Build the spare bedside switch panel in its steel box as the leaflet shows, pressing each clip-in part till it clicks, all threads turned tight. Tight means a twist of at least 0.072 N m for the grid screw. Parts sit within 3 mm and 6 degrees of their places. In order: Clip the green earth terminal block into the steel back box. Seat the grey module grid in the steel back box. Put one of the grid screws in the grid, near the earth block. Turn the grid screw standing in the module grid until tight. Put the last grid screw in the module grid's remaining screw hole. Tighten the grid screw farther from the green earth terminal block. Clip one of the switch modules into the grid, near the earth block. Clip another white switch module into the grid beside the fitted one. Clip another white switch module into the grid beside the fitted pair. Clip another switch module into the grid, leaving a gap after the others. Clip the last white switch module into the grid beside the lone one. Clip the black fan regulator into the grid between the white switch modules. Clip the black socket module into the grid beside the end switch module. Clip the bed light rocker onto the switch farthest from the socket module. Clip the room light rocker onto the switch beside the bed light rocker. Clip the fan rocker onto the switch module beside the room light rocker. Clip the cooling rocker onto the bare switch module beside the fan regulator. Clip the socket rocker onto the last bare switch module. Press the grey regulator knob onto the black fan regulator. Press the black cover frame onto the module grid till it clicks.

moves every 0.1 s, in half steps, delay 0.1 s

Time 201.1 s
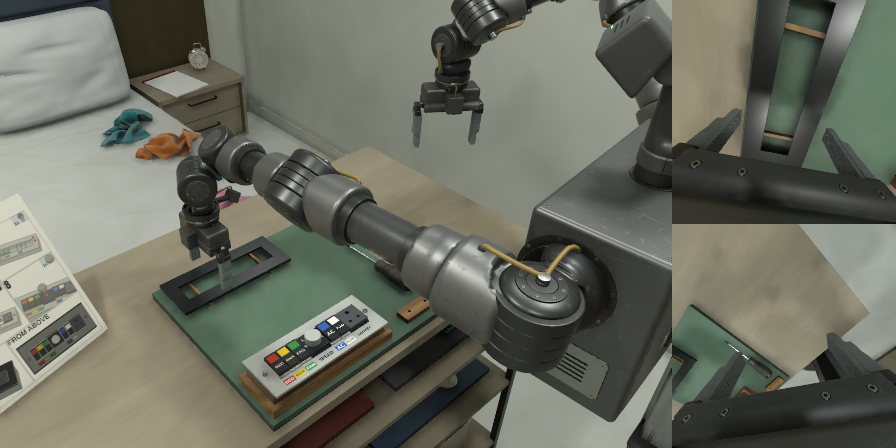C536 R556653534500600500599500512110e617562534 L435700483500600501566501425110e487624442

L528508526e506490507
L531512531e513498511
L529518530e517512516
L520524520
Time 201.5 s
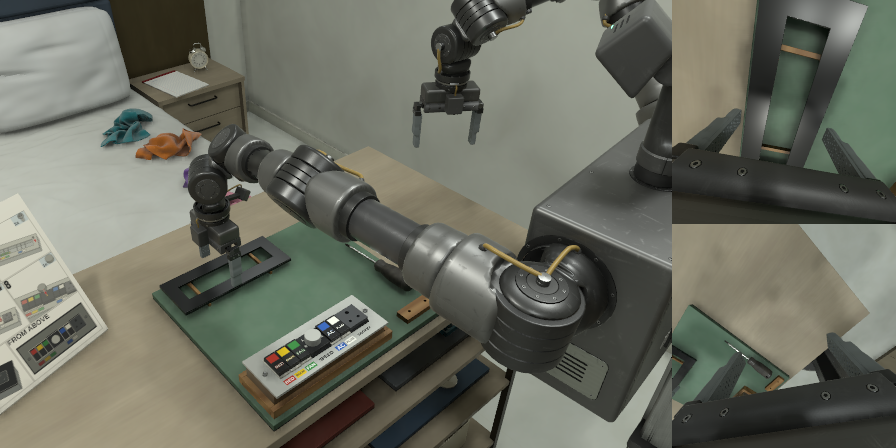C536 R556653534500600500599500512110e617562534 L440702488500600501566501425110e488623443

L508526508
L502518499
hold
hold
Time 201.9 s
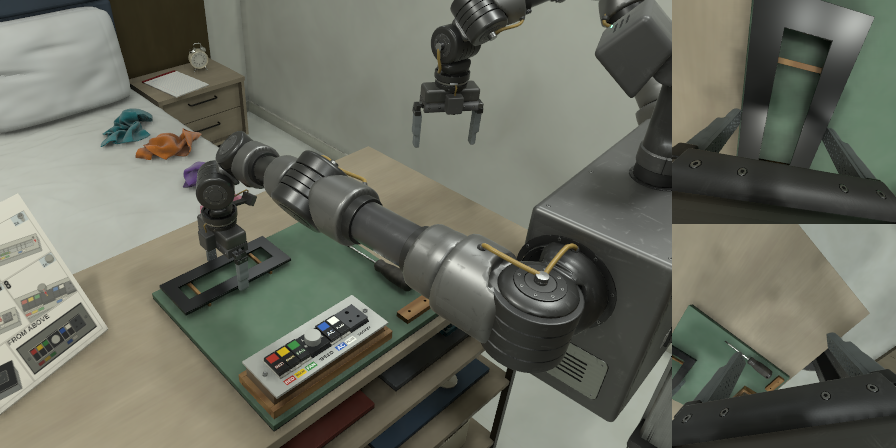C536 R556653534500600500599500512110e617562534 L442706490500600500566501425110e490626445

hold
hold
L498500501499502498460
L498500501499502498460
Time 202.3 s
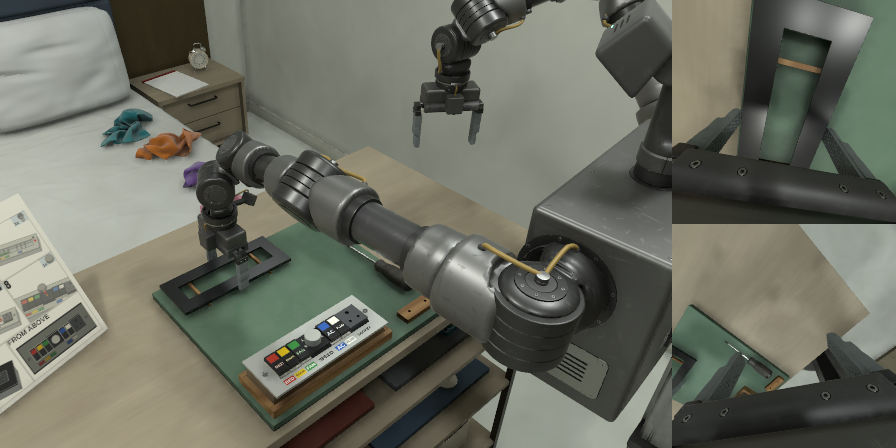C536 R556653534500600500599500512110e617562534 L442706490500600501566501425110e490626445

L500500500500500500460
L502500499501500502460
L501498498500500500490
L508490490500500500490
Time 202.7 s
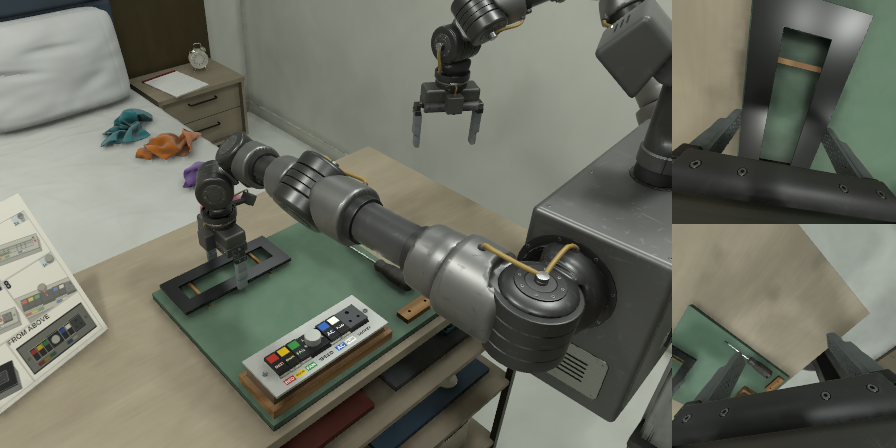C536 R556653534500600500599500512110e617562534 L442706490500600501566500424105e490626445

L517480479500498500490
L530472465498498501500
L540470454498500499500e435456418
L544468449
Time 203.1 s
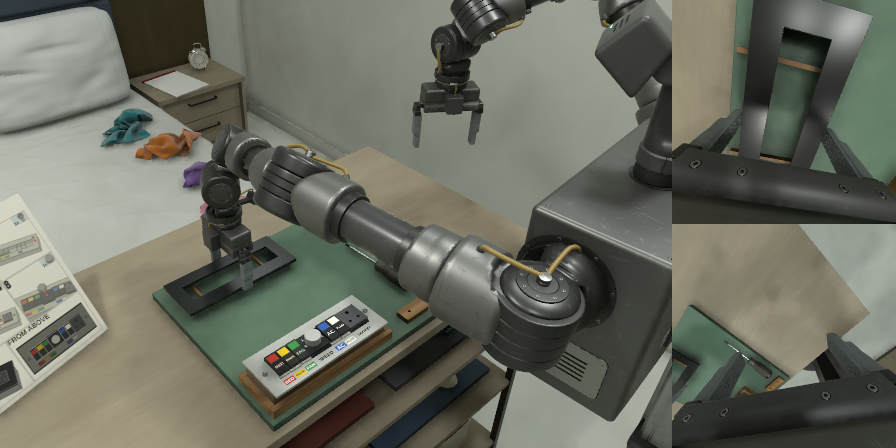C536 R556653534500600500599500512110e617562534 L446702485499600500566500425105e484619438

L554464438
L563462427500500500500e448444392
L573460416e462432396
L580464410e477428405
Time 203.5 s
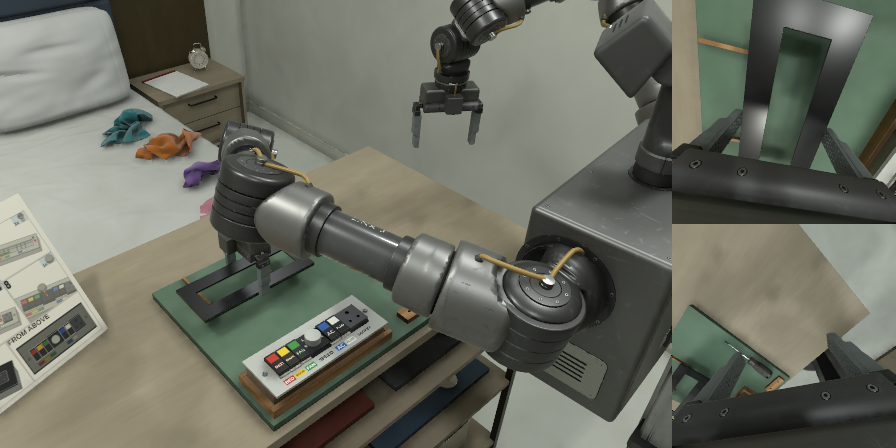C536 R556653534500600500599500512110e617562534 L457695472498600501566501425105e471611417

L583466407e484438411
L582470406e488454416
L582474404e490470422
L580478404e491480426
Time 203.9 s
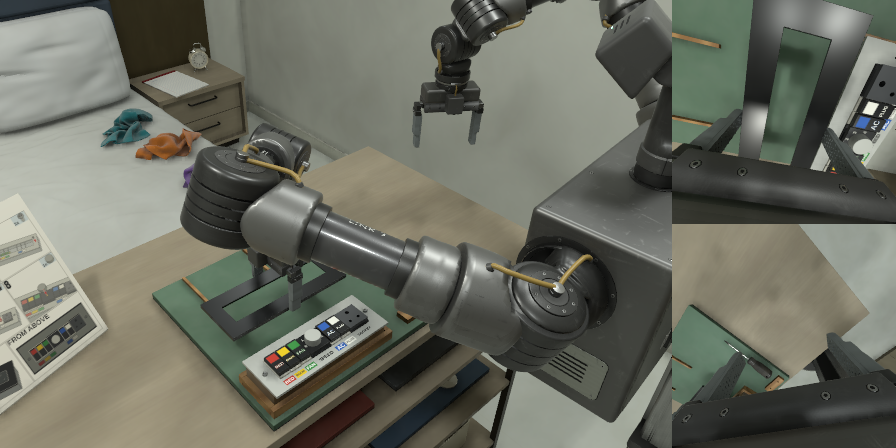C536 R556653534500600500599500512110e617562534 L471689457498600501566502425105e467598399

L579488408e491490436
L575498416e495494450
L557514435
L534524458
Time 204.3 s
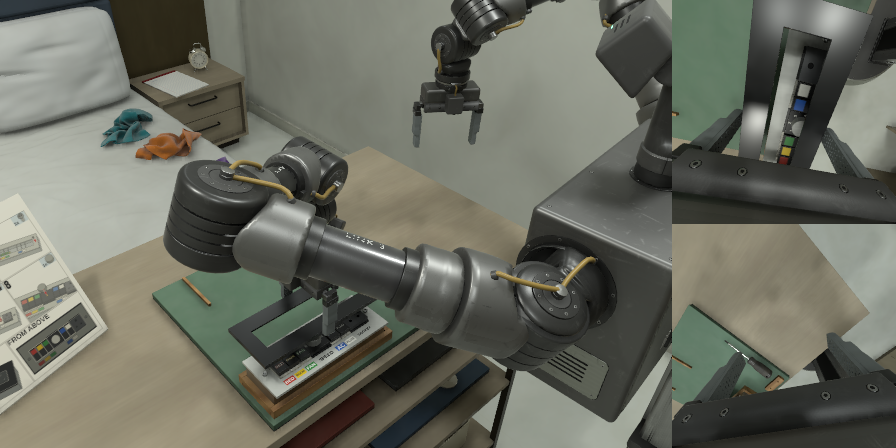C536 R556653534500600500599500512110e617562534 L488686437498600501566502425105e466596385

L517524479
hold
hold
hold
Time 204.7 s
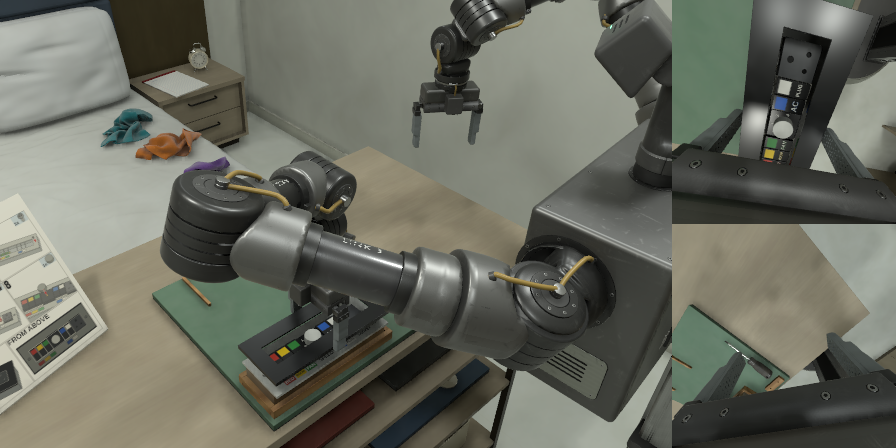C536 R556653534500600500599500512110e617562534 L491689433499600500566500425105e465598383

L502518499
L502534499
L500534500
L500520500
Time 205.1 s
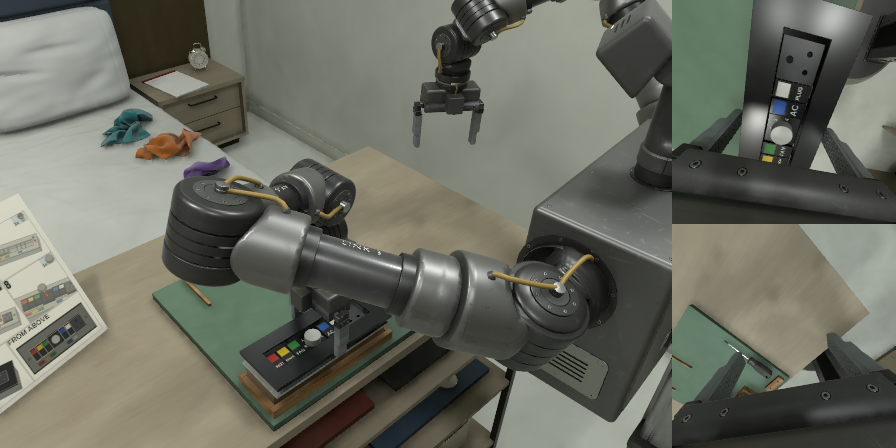C536 R556653534500600500599500512110e617562534 L491692433500600500566500425105e464600384

L500508500
hold
hold
hold
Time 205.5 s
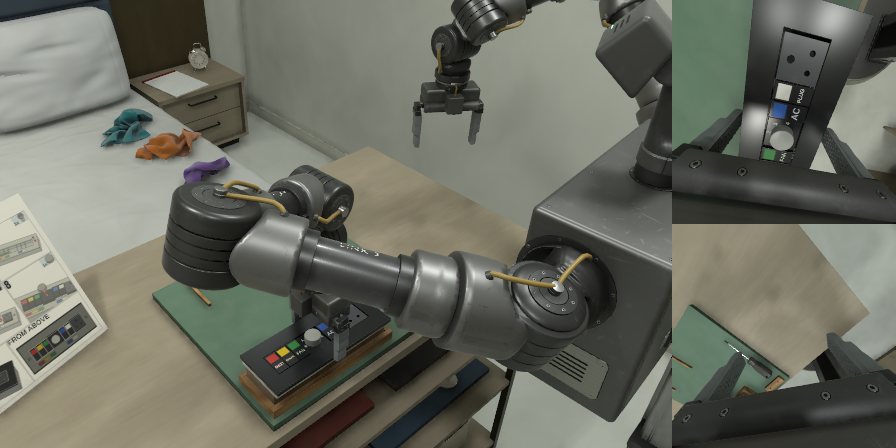C536 R556653534500600500599500512110e617562534 L491695433500600500566500425105e464602385

L500512500
L500524500
L500522500
L502518499
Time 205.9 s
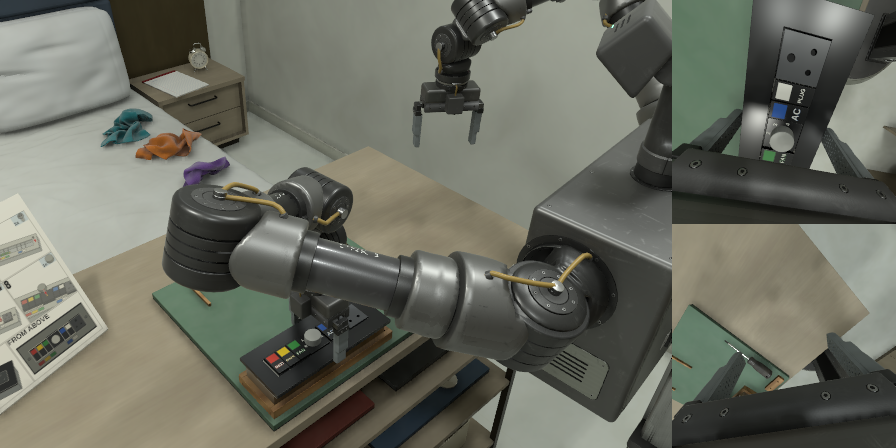C536 R556652533500600500599500512110e617562534 L491696433500600500566500425105e464603385

L500510500
L502502499
L502500499
hold
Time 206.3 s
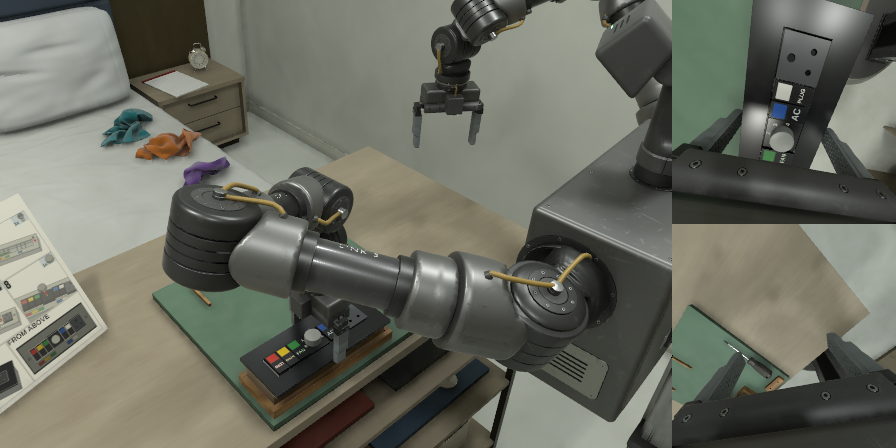C536 R556653534500600500599500512110e617562534 L491696433499600500566500425105e464603385

hold
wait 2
L502500499501500498510
hold
L500500500
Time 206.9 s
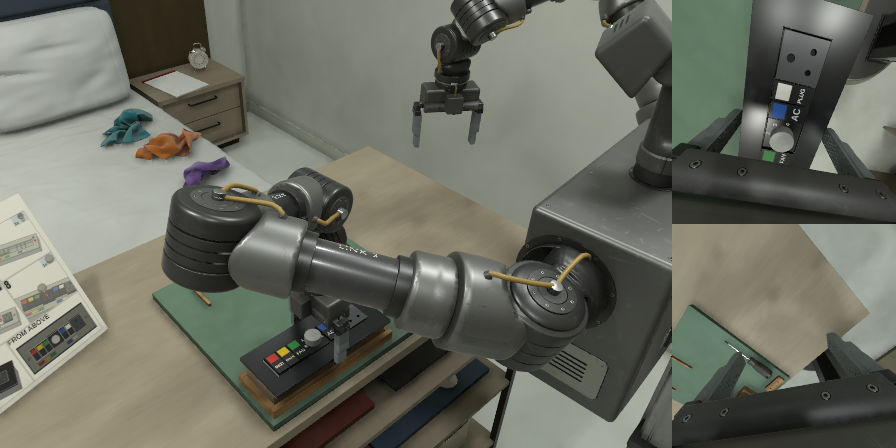C536 R556653534500600500599500512110e617562534 L491696433500600500566500425110e464603385

hold
L501490502
L501470502
L494446508e511460493
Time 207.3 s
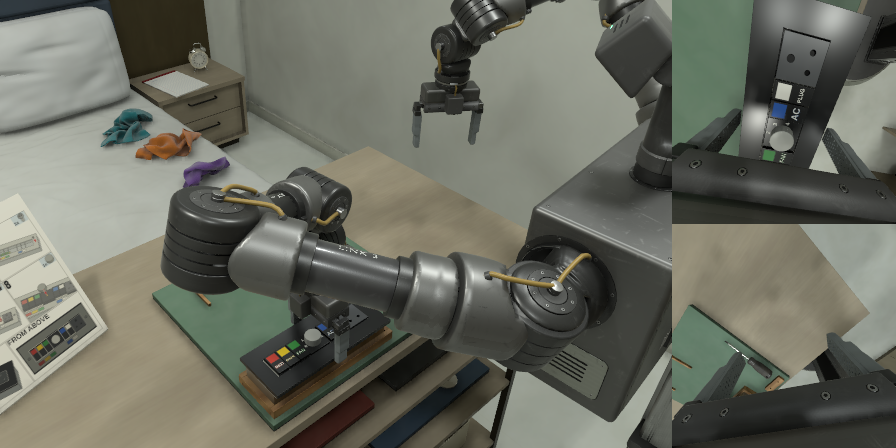C536 R556653534500600500599500512110e617562534 L491696433501600500566500425110e463603384

L482428519e517442495
L471422532e526426505
L464424543e526434512
L465438540
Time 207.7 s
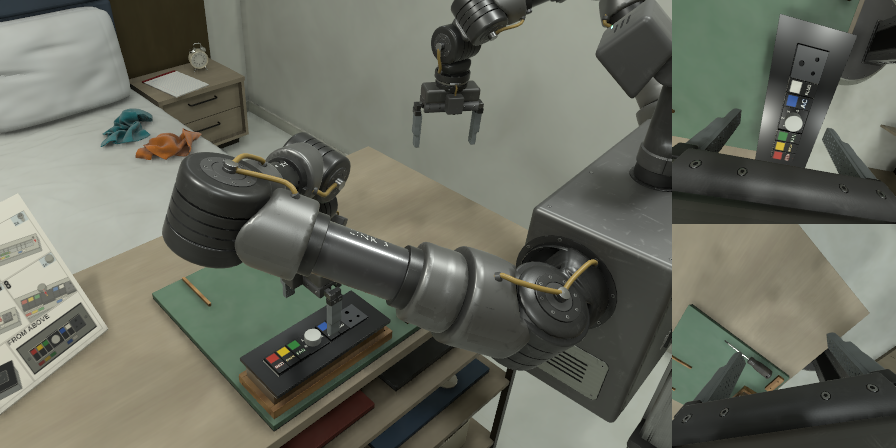C536 R556653534500600500599500512110e617562534 L488683437501600500566500425110e467592383

L473454532
L482474519
L492488508
hold
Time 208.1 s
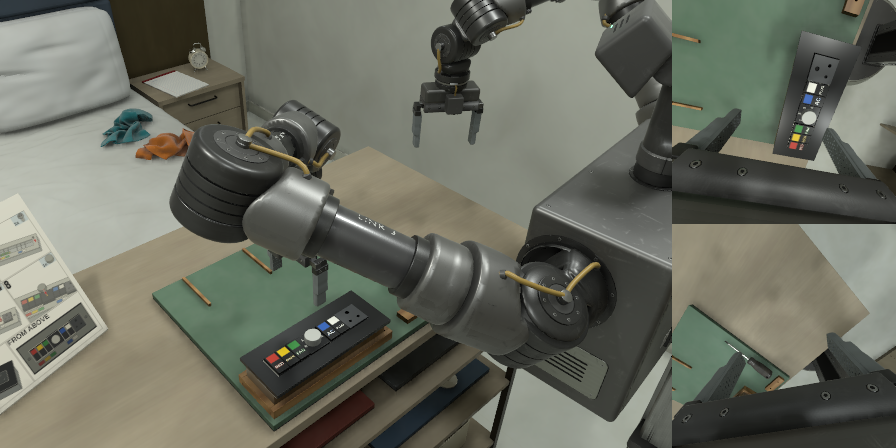C536 R556653534500600500599500512110e617562534 L482673443501600500566500425110e470585386

hold
hold
hold
hold
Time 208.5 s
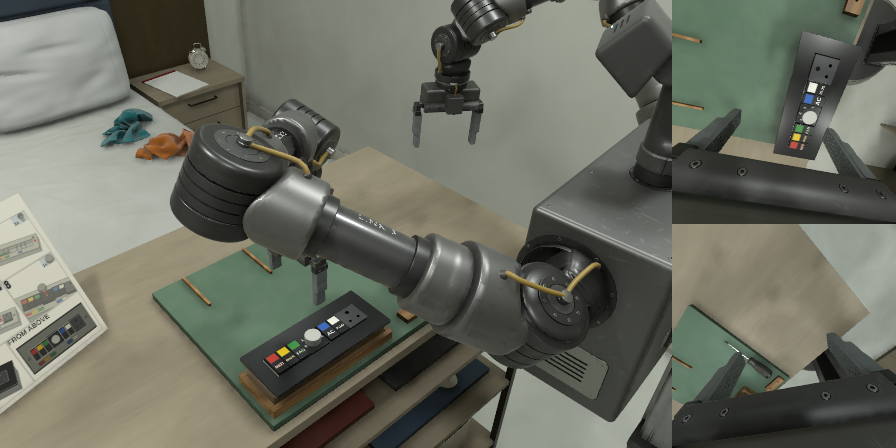C536 R556653534500600500599500512110e617562534 L482672444501600500566500425110e470585386

hold
hold
hold
hold
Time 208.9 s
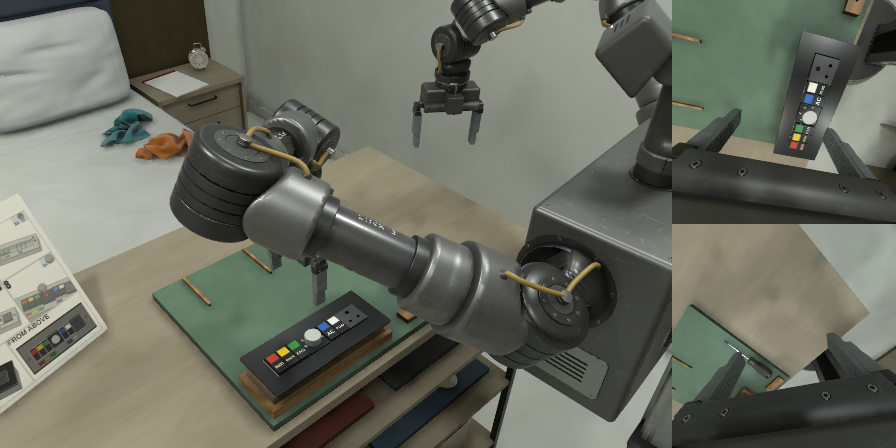C536 R556653534500600500599500512110e617562534 L482672444501600500566500425110e470585386

done
